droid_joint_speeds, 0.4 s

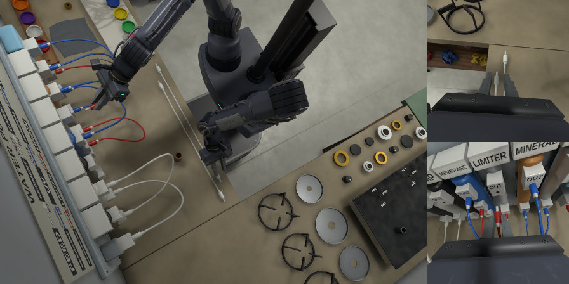R joints -35 33 -16 82 -30 30 41, 642 -49 1131, 70 13 -70, 1 -99 -17, 14. L joints -23 26 -14 128 -64 62 149, 341 305 940, 0 64 -77, 100 0 0, 26. Torso joints 521. Base. Camera 661 384 2087, -29 -16 -94, -86 48 18

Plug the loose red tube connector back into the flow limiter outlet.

[0.17, 0.21, 0.08, -0.34, 0.08, 0.04, -0.14, 1.00, 0.00, 0.00, 0.00, 0.00, 0.00, 0.00, 0.00, 0.76, 0.000, 0.000, 0.000, 0.000]
